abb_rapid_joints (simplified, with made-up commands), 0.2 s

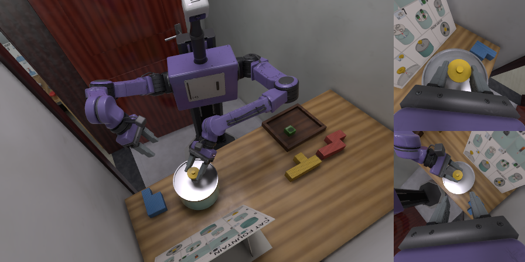R joints 135 46 73 71 93 120 -85, 535 -238 374, 11 42 -90, 97 -25 1, 48. L joints 104 18 83 97 56 53 30, 558 -125 175, 53 -55 -65, -73 -68 -1, 50. Torso joints 662. Base. Camera 976 -56 983, -61 -3 -79, 14 98 -14
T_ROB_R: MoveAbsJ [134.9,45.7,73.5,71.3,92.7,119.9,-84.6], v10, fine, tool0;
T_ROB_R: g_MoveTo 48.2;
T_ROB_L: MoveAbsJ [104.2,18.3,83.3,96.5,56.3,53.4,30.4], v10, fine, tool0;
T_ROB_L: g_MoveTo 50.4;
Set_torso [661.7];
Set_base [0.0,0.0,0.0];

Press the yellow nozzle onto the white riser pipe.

T_ROB_R: MoveAbsJ [134.8,45.5,73.4,70.9,92.7,120.0,-84.8], v10, fine, tool0;
T_ROB_L: MoveAbsJ [103.9,18.0,82.9,96.2,56.3,53.4,30.4], v20, fine, tool0;
T_ROB_L: g_MoveTo 40.8;
